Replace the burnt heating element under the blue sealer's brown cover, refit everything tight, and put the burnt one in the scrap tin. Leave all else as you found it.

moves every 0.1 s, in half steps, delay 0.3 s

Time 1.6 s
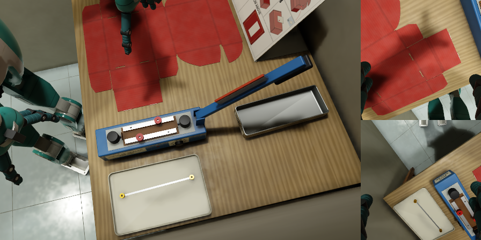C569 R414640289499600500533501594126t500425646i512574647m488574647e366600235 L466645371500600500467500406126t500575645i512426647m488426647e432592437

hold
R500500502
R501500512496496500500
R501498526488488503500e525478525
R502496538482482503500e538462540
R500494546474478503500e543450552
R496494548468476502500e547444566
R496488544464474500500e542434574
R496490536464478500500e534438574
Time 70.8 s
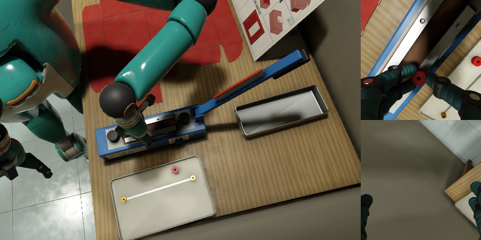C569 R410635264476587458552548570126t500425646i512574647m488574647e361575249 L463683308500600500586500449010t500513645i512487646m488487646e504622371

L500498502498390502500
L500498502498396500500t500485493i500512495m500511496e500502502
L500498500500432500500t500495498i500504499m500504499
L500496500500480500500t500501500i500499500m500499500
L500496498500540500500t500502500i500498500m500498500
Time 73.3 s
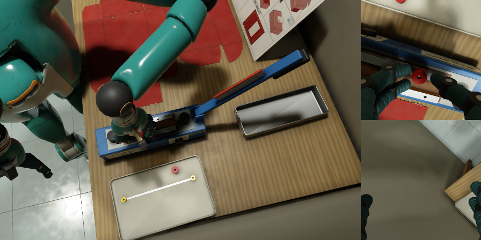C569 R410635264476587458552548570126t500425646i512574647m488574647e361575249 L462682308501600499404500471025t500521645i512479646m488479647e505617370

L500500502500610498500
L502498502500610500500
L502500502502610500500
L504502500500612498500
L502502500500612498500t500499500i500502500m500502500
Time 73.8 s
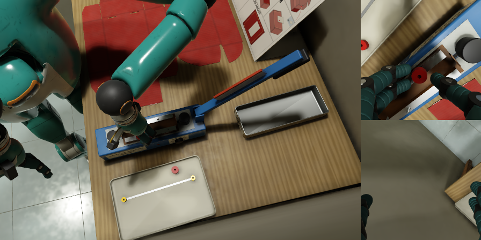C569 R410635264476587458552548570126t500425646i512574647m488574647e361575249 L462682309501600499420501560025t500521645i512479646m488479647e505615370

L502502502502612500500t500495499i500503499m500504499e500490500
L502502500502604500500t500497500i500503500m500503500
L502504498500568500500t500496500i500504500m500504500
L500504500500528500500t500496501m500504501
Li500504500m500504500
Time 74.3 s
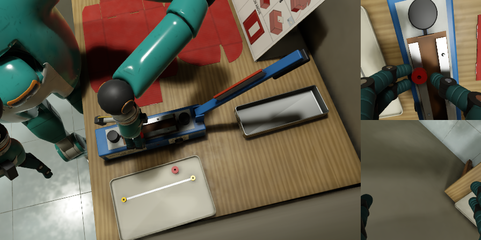C569 R410635264476587458552548570126t500425646i512574647m488574647e361575249 L463682309500600500520500598021t500519645i512481646m488482646e505614371

L500500500t500501500i500501500m500502500
Lt500493496i500505498m500506497
Lt500484493i500511496m500512495
Lt500479490i500515494m500516493
hold
L500498500500474500500t500484492i500513495m500513495
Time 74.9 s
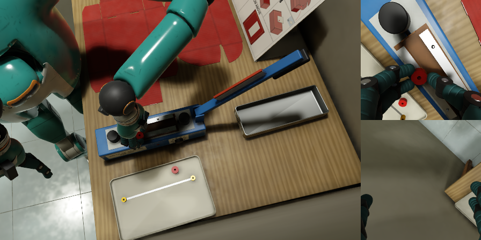C569 R410635264476587458552548570126t500425646i512574647m488574647e361575249 L463683309500600500540500591012t500515645i512485646m488486646e505614370

L498498500498430500500t500486494i500511496m500511496
L496500500498400500500t500488495m500509497
L496500498500390500500i500509497m500508497
L498498498500390502500t500489495i500508497e500502496
L498498498498390502500t500490496m500507498
L498500498498388500500i500507498
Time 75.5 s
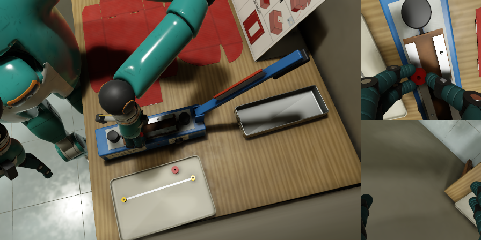C569 R410635264476587458552548570126t500425646i512574647m488574647e361575249 L463683309501600499487501599011t500514645i512485646m488486646e505616370

L498500496500388500500t500491497i500506498m500506498
L500500496500388502500t500490496m500507497
L500500496498388502500
L500500496498388500500e500502498
L502500496500390500500
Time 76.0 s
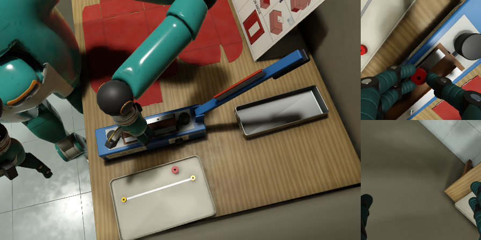C569 R410635264476587458552548570126t500425646i512574647m488574647e361575249 L462683309501600500408501540012t500515645i512486646m488486646e504617370

L502500496500388502500
L502500498498388502500
L504500498498388500500
L504500498500388500500
L504500498500388502500
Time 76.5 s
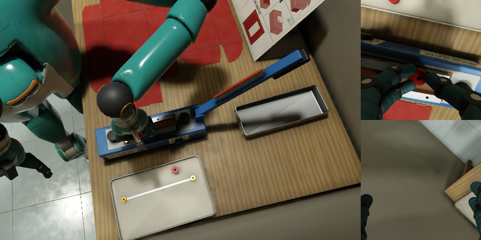C569 R410635264476587458552548570126t500425646i512574647m488574647e361575249 L462683308500600500413500450012t500514645i512486646m488486646e504619370

L504500500500388502500e500502502
L504500500500390500500
L504500500500390500500
L502500502498388500500
L502500502498388500500
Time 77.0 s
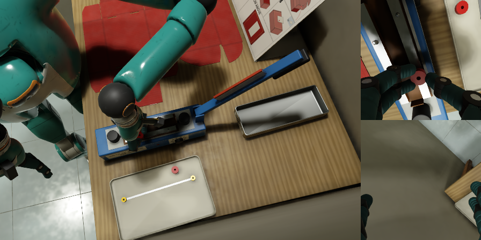C569 R410635264476587458552548570126t500425646i512574647m488574647e361575249 L463683308500600500510500400012t500514645i512486646m488486646e504621370

L502500502500388502500
L502500502500388502500
L500500502500388502500e500502504
L500500502500390500500
L500500502500388500500t500493497m500506498
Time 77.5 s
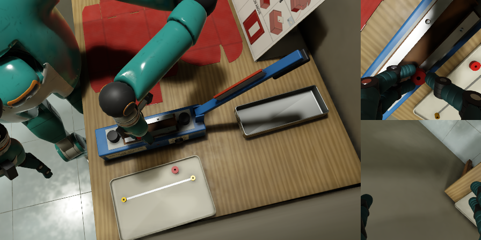C569 R410635264476587458552548570126t500425646i512574647m488574647e361575249 L463683308500600500591500458012t500514645i512485646m488486646e504624371

L498500502498388500500t500494498i500505498
L500498502498412500500t500497499i500503499m500503499
L500498500500454500500t500499500i500500501m500501500
L500496500500510500500t500501500i500498500m500499500
L502496498500566500500t500502500i500497500m500497500
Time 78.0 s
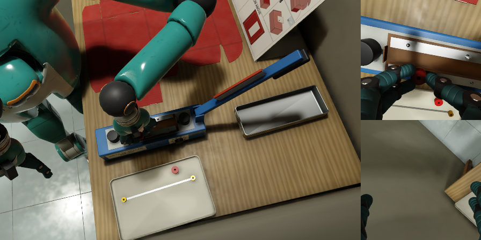C569 R410635264476587458552548570126t500425646i512574647m488574647e361575249 L463683309501600499584500555012t500515645i512485646m488486646e504626372

L502496498500600500500t500503499i500496499m500496499
L500496498502610500500
L500498498502612498500t500502500m500498500e502484496
L498500498500612498500t500503500i500499500
L498500498500612500500m500499501
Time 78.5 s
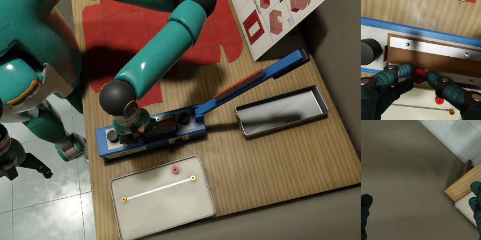C569 R410635264476587458552548570126t500425646i512574647m488574647e361575249 L463682308500600499599500517019t500518645i512481646m488482646e504624371

L498502500502610500500t500502501i500499501m500499501
L500500498500612498500
L498498498500612498500m500499500
L498500498502612498500t500501500
L498500500502612500500
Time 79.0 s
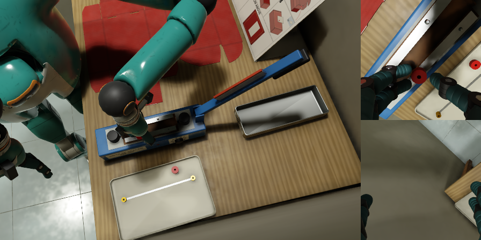C569 R410635264476587458552548570126t500425646i512574647m488574647e361575249 L463682308500600500564500424024t500521645i512479646m488480647e504622371

L498500500500612500500e502486498
L498500500500610500500
L498500502500610498500
L498498502500612498500
L498500502500612500500
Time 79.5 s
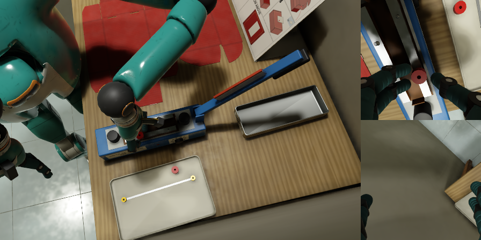C569 R410635264476587458552548570126t500425646i512574647m488574647e361575249 L462682308500600500466500406026t500522646i512479647m488479647e504619370

L498500502502612500500
L498500502502612498500
L498500502500612498500e500488500
L500500502500610500500
L502500502500610500500
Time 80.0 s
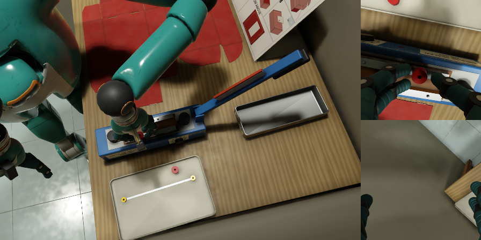C569 R410635264476587458552548570126t500425646i512574647m488574647e361575249 L462681308500600500402500481026t500522646i512479647m488479647e504618370

L502502502502610500500
L502500502502612498500
L502500500500612498500
L502502502500612500500
L502502502500610500500t500498500i500502500m500501500e500488502
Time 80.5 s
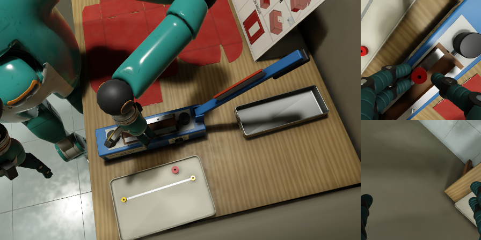C569 R410635264476587458552548570126t500425646i512574647m488574647e361575249 L462682309500600500426500567026t500522646i512479647m488479647e505616370

L504502500500612498500t500494498i500505499m500504499
L502502498500588498500t500495500i500505500m500505500
L500504500502546500500t500496500i500505500
L500504500t500497501i500504501m500504501
L500502500500502500500t500496500i500501500m500505500
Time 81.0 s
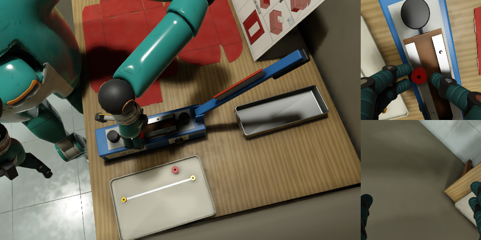C569 R410635264476587458552548570126t500425646i512574647m488574647e361575249 L463682309500600499529501596020t500519645i512482646m488481646e505614371

Lt500501500m500505500
Lt500497499i500504499m500502499
Lt500493498i500507498m500505498
L500502500500476500500t500491497i500508498
L500500500500432500500m500506498
L498500500500400500500t500492497
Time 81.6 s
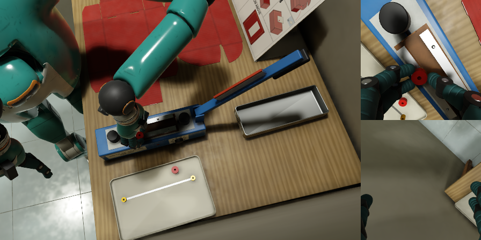C569 R410635264476587458552548570126t500425646i512574647m488574647e361575249 L463682309500600500540500592015t500517646i512484647m488485647e505614371

L498500500498390502500
L498500500498388502500i500507497
L498500500500388502500t500490496i500508497m500507497e500502498
L498500498500388500500t500489496i500509497m500508497
L498500498500388500500
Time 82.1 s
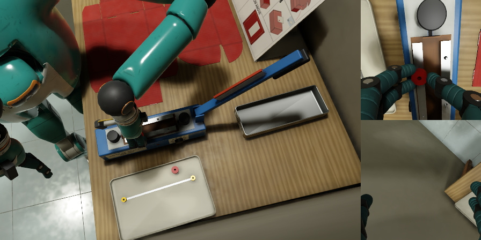C569 R410635264476587458552548570126t500425646i512574647m488574647e361575249 L462683309500600499468501595013t500515645i512485647m488486647e505617371

L500500498498388502500
L500500498498388502500
L500500498500388500500
L500500496500388500500
L502500496500388500500e500502498
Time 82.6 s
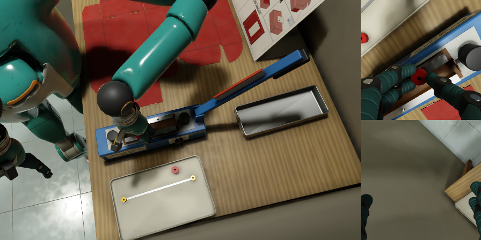C569 R410635264476587458552548570126t500425646i512574647m488574647e361575249 L462683309500600499405500530012t500515645i512486647m488486646e505618370

L502500498498388502500
L502500498498390502500
L502500498500390500500
L504500498500388500500
L504500500498388500500
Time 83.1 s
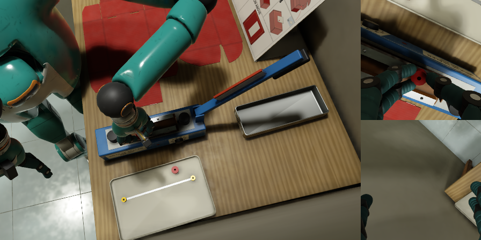C569 R410635264476587458552548570126t500425646i512574647m488574647e361575249 L462682308500600500426500433012t500515645i512486647m488486646e504620370

L504500500498388502500
L504500500500388502500e500502502
L502500500500388502500
L502500502500388500500
L502500502500390500500
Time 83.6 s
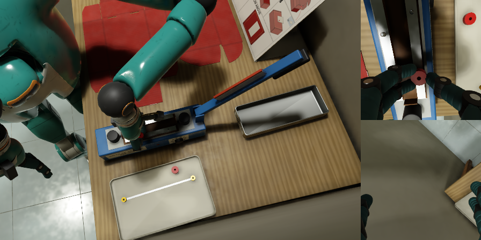C569 R410635264476587458552548570126t500425646i512574647m488574647e361575249 L463682308500600499520499402012t500515645i512486647m488486647e504623371

L502500502500390500500
L502500502498388500500
L500500502498388500500
L500500502498388502500
L500500502500390502500e500504502
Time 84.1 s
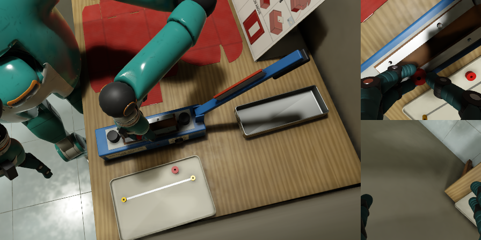C569 R410635264476587458552548570126t500425646i512574647m488574647e361575249 L463682308500600500597500477012t500514645i512486647m488486647e504625371

L500500502500414500500t500495498i500504499m500504499
L500498500500454500500t500501500i500501500m500501500
L500498500500508500500t500502500i500499500m500499500
L502498498500566500500t500502500i500497500m500497500
L502496498500600500500t500503500i500496500m500496500
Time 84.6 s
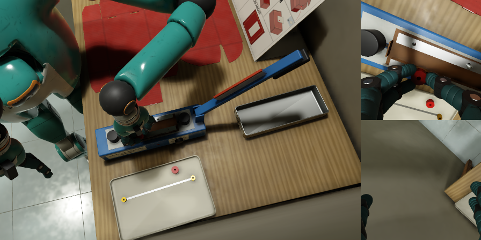C569 R410635264476587458552548570126t500425646i512574647m488574647e361575249 L463682309501600500578500562012t500515645i512485647m488486647e504627372

L502496498502610498500t500505500i500494499m500494500
L500498498500612498500i500496499
L498500498500612500500m500498500
L498500498502612500500
L498500498502612498500e502486494
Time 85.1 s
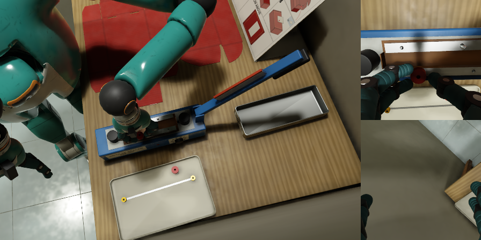C569 R410635264476587458552548570126t500425646i512574647m488574647e361575249 L464682308501600500600500507021t500519646i512481647m488481647e504625371

L498500498500612498500
L498500498500612500500i500501500
L498500498500612500500
L498500500500612498500
L498500502500610498500
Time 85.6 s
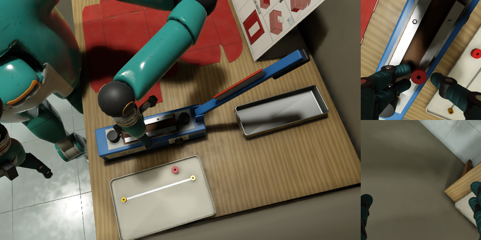C569 R410635264476587458552548570126t500425646i512574647m488574647e361575249 L463682308500600500547499412026t500522646i512479647m488479647e504622370

L498500500502610498500
L498500500502612498500
L498500500500612500500e502486500
L498500502500612500500
L498500504500612500500
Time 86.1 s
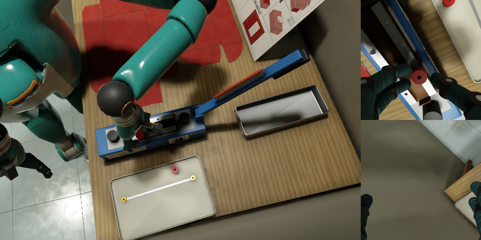C569 R410635264476587458552548570126t500425646i512574647m488574647e361575249 L462682308500600500457500409025t500522646i512480646m488479647e504621370

L498500504502612498500
L500500502502612498500
L500500500500612500500
L502500502500610500500
L502500504500610498500e500486502
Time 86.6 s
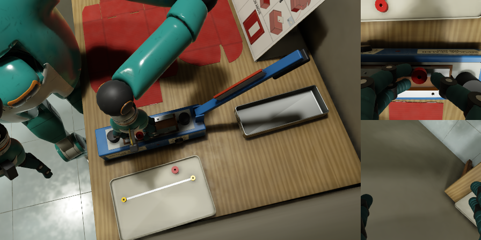C569 R410635264476587458552548570126t500425646i512574647m488574647e361575249 L462682309501600500400501502025t500522646i512480646m488479647e505618370

L502500502502612498500
L502500502502612500500
L502502500502612500500
L504502500500610498500t500498499i500501500m500502499
L502502500500612498500t500494498i500504499m500505498
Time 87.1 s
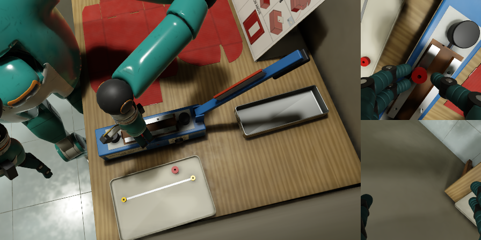C569 R410635264476587458552548570126t500425646i512574647m488574647e361575249 L462682309501600500451500587025t500522646i512480646m488479647e505616370

L502504500500588500500t500495500i500505500m500506500
L500504500500546500500
L500504500500514500500t500497501i500504501m500503501
Lt500496500i500504500m500505500
Lt500501500i500502500m500503500
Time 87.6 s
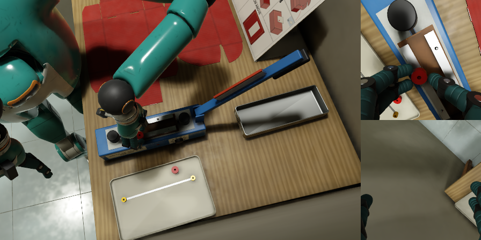C569 R410635264476587458552548570126t500425646i512574647m488574647e361575249 L463682309500600499534501594018t500517644i512482646m488483646e505615371

Lt500497499i500503499m500503499
Lt500492497i500506498m500506498
L500500502500476500500m500505498
L498500502500432500500t500492497i500506498m500506498e500498498
L498500500500400502500
L498500500500390502500
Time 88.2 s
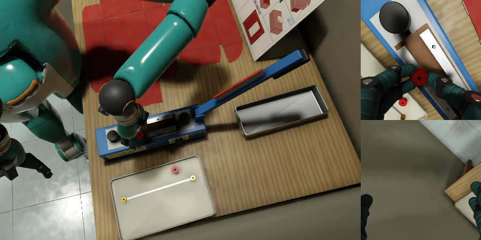C569 R410635264476587458552548570126t500425646i512574647m488574647e361575249 L463683309500600499538501592012t500515645i512486647m488487647e505616371

L498500500500388502500t500492497i500507497m500507497
L498500498500388500500t500491496i500508497m500508497
L498500498500390500500t500490496
L498500498498388500500i500508497m500508497
L498500498498388500500e498502500
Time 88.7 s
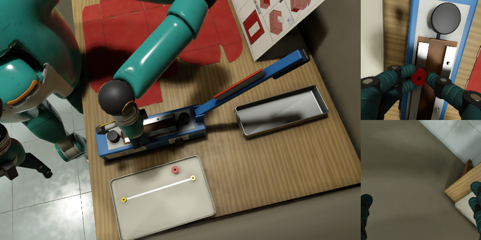C569 R410635264476587458552548570126t500425646i512574647m488574647e361575249 L462683309500600500449500586011t500515645i512486646m488487647e505617370

L500500496498388502500
L500500496498390502500
L500500496500390502500
L502500496500388500500
L502500498500388500500
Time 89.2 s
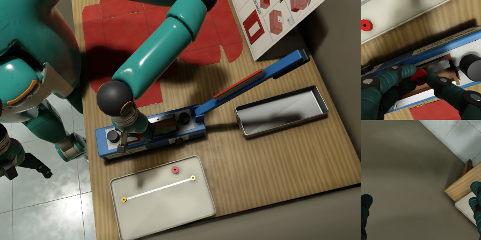C569 R410635264476587458552548570126t500425646i512574647m488574647e361575249 L462683309500600499400500510011t500515645i512486646m488487647e504618370

L502498498498388500500
L504500498498388500500e502502500
L504500498498388502500
L504500498500388502500
L504498500500388500500
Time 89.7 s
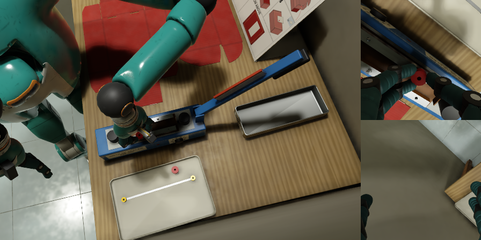C569 R410635264476587458552548570126t500425646i512574647m488574647e361575249 L462683308500600500441500419011t500514645i512486646m488487647e504621370

L504500500500388500500
L504500500498390500500
L504500502498390500500
L504500502500388502500
L502500502500388502500e498504504
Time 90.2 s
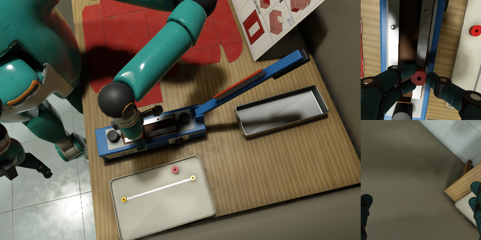C569 R410635264476587458552548570126t500425646i512574647m488574647e361575249 L463683308500600500540500408011t500514645i512486646m488487647e504623370

L502500502500388500500
L502500504500388500500
L500500504500388502500
L500500502498388500500
L500498502500412500500t500495498i500504498m500504498
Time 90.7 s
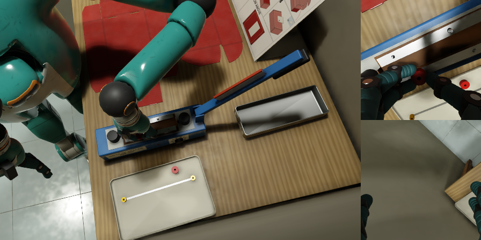C569 R410635264476587458552548570126t500425646i512574647m488574647e361575249 L463683308500600500600500497011t500514645i512486646m488487647e504626372

L500496502500454500500t500500501i500501500m500500501
L500496500500510500500t500502500i500499500m500499500
L502496500500566500500t500503500i500498500m500498500
L502496498500600500500t500504499i500497499m500497499
L500496498502610500500t500505499i500496499m500494499e504482496
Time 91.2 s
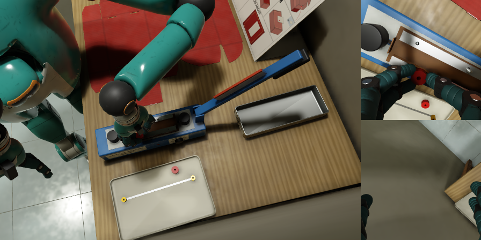C569 R410635264476587458552548570126t500425646i512574647m488574647e361575249 L463682309500600500578500563013t500515646i512485647m488485647e503628372

L500498498502612498500t500504500i500496499m500494499
L500500498500612498500i500498500m500496500
L498500498500612500500m500499500
L498500498500612500500
L498500498500612498500
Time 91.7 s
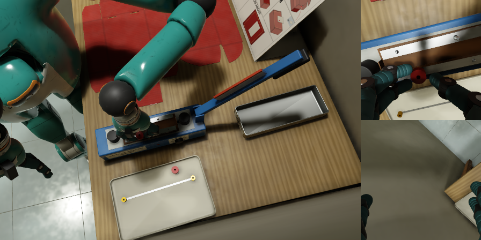C569 R410635264476587458552548570126t500425646i512574647m488574647e361575249 L463681308501600500597499475025t500521645i512480646m488479646e504625371

L498500498500612498500
L498500498502612498500
L498500500502610500500e502484496
L496500500502610500500
L498498500500612500500
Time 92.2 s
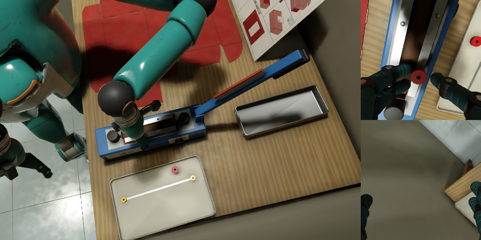C569 R410635264476587458552548570126t500425646i512574647m488574647e361575249 L463681308500600499527499404025t500521645i512479646m488479646e504623370

L498500502500612500500
L498500502500612498500
L498500502500612498500
L498500502500610500500
L500500502500610500500
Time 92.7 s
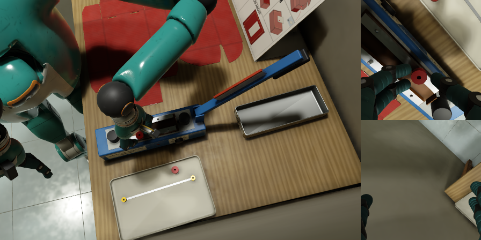C569 R410635264476587458552548570126t500425646i512574647m488574647e361575249 L462682308500600500431500427025t500521645i512479646m488479646e504620370

L500500502500610498500
L500500502502612498500e502486500
L500500502502612498500
L502500502500610500500
L502500502500610500500
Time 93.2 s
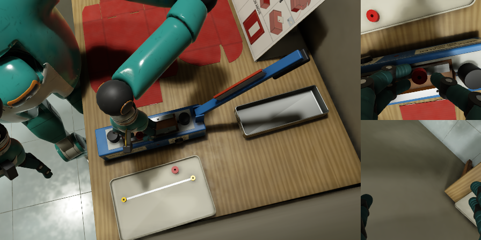C569 R410635264476587458552548570126t500425646i512574647m488574647e361575249 L462682309500600499402501522025t500521645i512479646m488479646e504618370

L502500502502610498500
L502502502502612498500
L502504500502612500500t500499500
L504502500500612500500t500495498i500503499m500503499
L502502500500588500500t500496500i500504500m500504500e500490500
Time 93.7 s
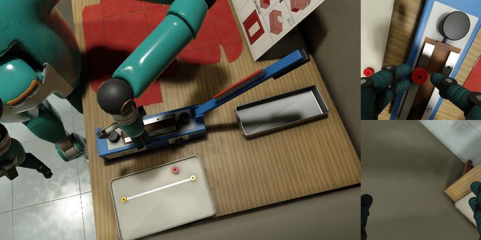C569 R410635264476587458552548570126t500425646i512574647m488574647e361575249 L462681309501600499460501591025t500521645i512479646m488479646e505617371

L500502500500544500500t500496501
L500502500500514500500i500503501m500503501
Lt500496500i500504500m500504500
Lt500495500i500504500m500504500
Lt500499500i500501500m500501500
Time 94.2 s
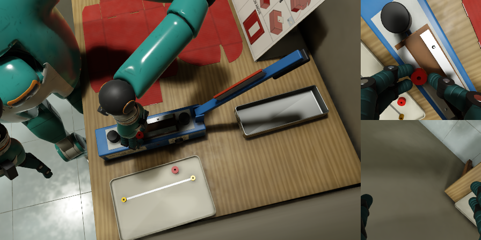C569 R410635264476587458552548570126t500425646i512574647m488574647e361575249 L463682309500600500539500592018t500517645i512482646m488482646e505615371

Lt500496498i500503499m500503499
Lt500492496i500506498m500506498
Lt500489495i500508497m500508497
L500502500m500508497
Lt500490496i500508497m500508497
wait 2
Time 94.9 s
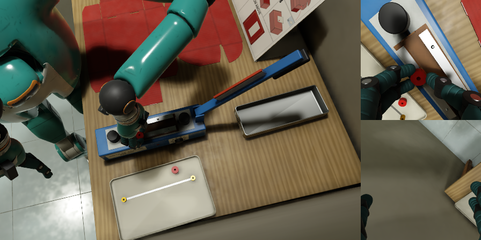C569 R410635264476587458552548570126t500425646i512574647m488574647e361575249 L463682309500600500540500592013t500514645i512485646m488485646e505615371

L500502500500456500500
L498502500500414500500
L498500500500398500500
L498500498500396500500
L498500498500394502500
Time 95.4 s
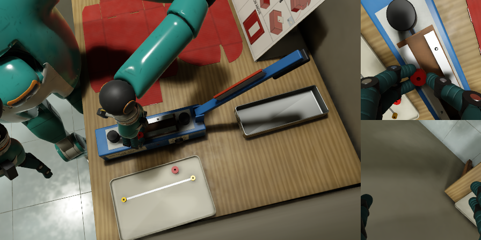C569 R410635264476587458552548570126t500425646i512574647m488574647e361575249 L463683309500600499519501598011t500514645i512486646m488486646e505616371

L498500498498394502500
L498500498498394500500
L500500498500396500500e500502496
L500502498500396500500
L500500498500394500500
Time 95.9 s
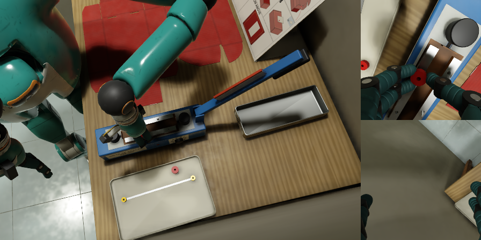C569 R410635264476587458552548570126t500425646i512574647m488574647e361575249 L462683309500600499423501564011t500514645i512486646m488486646e505619371

L502500498498394502500
L502502498498396502500
L502500498500396500500
L502500498500394500500
L502502498500394500500e500502500
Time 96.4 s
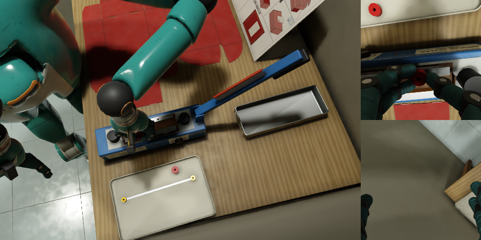C569 R410635264476587458552548570126t500425646i512574647m488574647e361575249 L462683308500600499404500473011t500514645i512486646m488486646e504621370

L502500500500396502500
L502500500498396502500
L502502500498394500500
L502500500500396500500
L502500500500396502500
